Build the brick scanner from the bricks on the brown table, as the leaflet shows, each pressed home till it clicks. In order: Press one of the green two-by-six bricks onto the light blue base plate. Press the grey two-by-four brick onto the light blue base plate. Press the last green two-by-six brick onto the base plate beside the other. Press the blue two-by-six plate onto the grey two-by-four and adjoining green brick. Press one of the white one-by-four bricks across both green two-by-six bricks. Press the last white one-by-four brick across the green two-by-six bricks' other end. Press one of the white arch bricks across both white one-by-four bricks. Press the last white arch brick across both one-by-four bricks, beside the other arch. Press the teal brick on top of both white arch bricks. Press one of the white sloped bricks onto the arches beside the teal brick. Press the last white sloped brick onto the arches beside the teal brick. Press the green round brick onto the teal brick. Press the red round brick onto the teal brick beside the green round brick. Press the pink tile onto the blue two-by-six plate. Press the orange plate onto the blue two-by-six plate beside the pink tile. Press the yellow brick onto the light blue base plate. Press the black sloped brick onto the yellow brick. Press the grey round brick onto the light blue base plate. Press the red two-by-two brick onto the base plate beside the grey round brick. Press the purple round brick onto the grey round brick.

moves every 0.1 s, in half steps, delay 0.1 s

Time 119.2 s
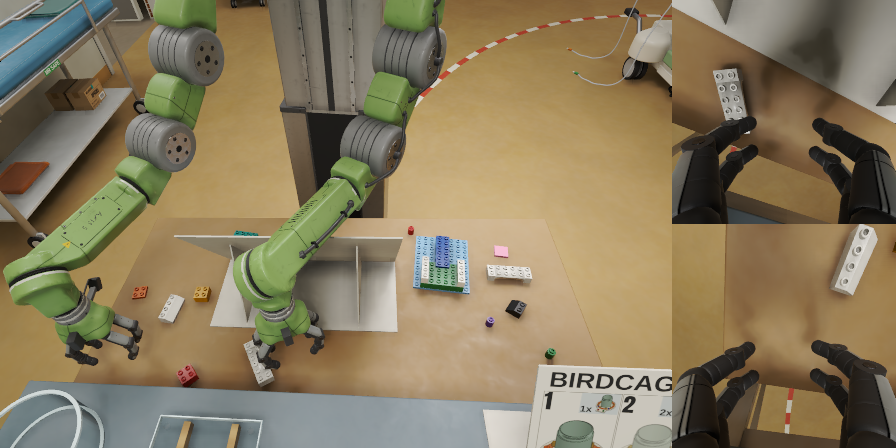C547 R375689348500600500599500513062t519461646i518539647m482539647r482462647e412610414 L465686344502600500593499538062t518539646i518461647m482462647r482538646e512614406

L416508500500482503500
L444512500
L467514500498496503500
L487510500
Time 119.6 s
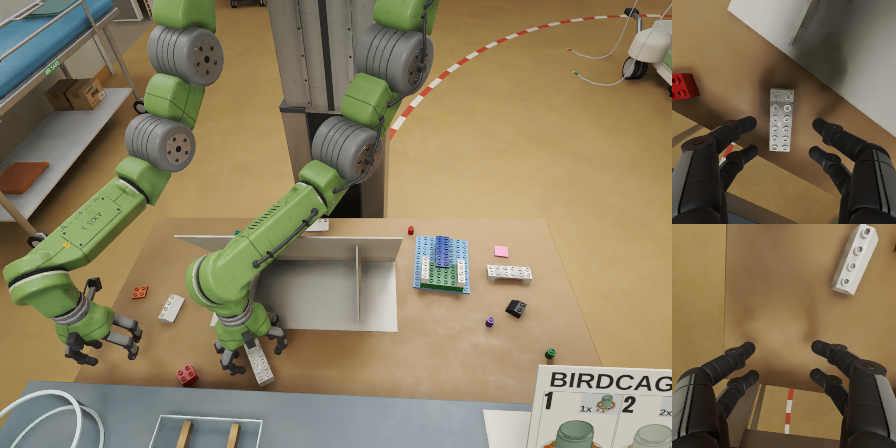C547 R374690348500600500599500513062t519461646i518539647m482539647r482462647e412610414 L449689344501600500588499548062t518539646i518461647m482462647r482538646e501609400

hold
hold
hold
hold
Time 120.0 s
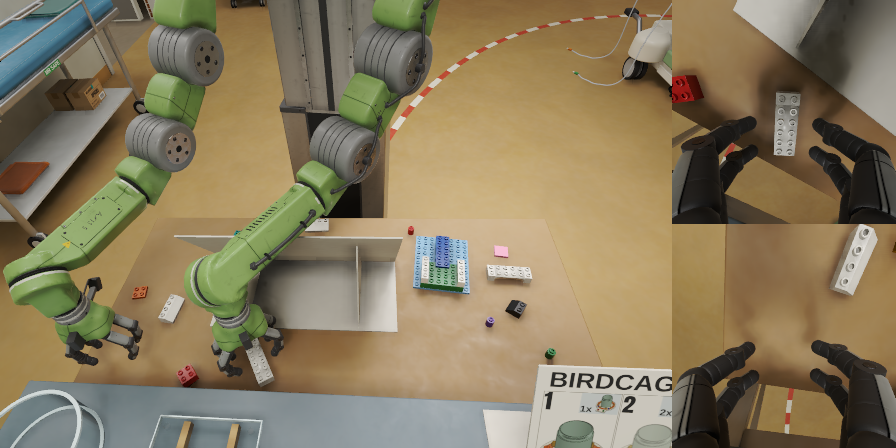C547 R375689348500600500599500513062t519461646i518539647m482539647r482462647e412610414 L448690344500600500587500549062t518539646i518461647m482462647r482538646e499609399

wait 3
L504498501
hold
L503498502
hold
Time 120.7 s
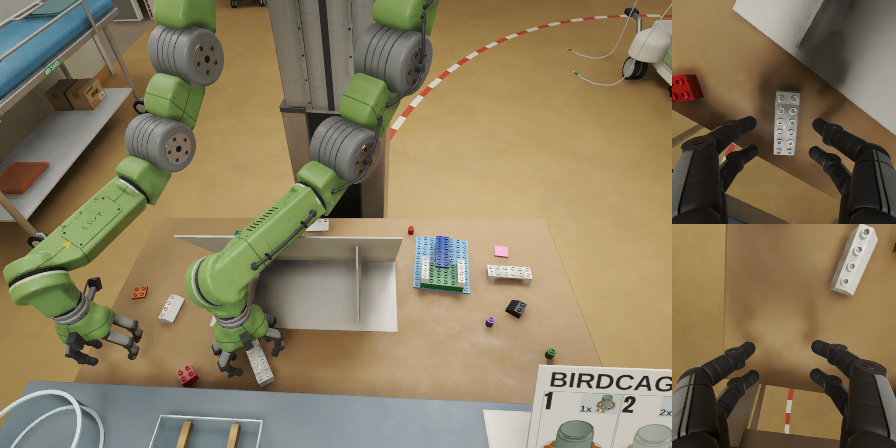C547 R375690348500600500599500513062t519461646i518539647m482539647r482462647e412610414 L448690344500600500587500549062t518539646i518461647m482462647r482538646e500609399

hold
Le495490493
hold
hold
hold
